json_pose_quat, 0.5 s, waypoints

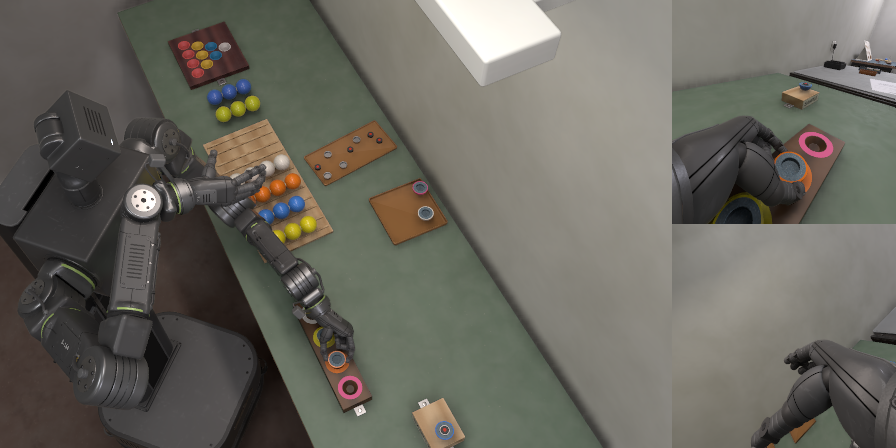R 346 111 585, 2 96 -28, 100 -3 -4, 81, tips 13 -10 103, 18 89 104, 3 90 105, -11 90 102, -24 88 86. L 563 10 40, 17 -68 -71, -97 -26 1, 24, tips 13 -13 104, 13 -63 105, 5 -37 58, -8 -34 52, -18 -34 47. Base. Camera 844 -605 1729, -21 48 -85, 94 34 -3
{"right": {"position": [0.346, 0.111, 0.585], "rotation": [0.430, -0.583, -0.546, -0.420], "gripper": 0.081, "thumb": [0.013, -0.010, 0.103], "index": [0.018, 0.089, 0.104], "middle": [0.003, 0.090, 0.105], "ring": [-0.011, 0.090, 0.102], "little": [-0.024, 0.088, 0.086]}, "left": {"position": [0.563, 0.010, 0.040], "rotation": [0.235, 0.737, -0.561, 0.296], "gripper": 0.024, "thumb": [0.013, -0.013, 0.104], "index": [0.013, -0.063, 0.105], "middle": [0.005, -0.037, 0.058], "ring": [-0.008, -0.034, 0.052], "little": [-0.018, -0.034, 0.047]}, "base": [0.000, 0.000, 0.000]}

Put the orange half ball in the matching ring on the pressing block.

{"left": {"position": [0.563, 0.010, 0.037], "thumb": [0.013, -0.012, 0.104], "index": [0.013, -0.064, 0.105], "middle": [0.005, -0.037, 0.059], "little": [-0.018, -0.033, 0.047]}}
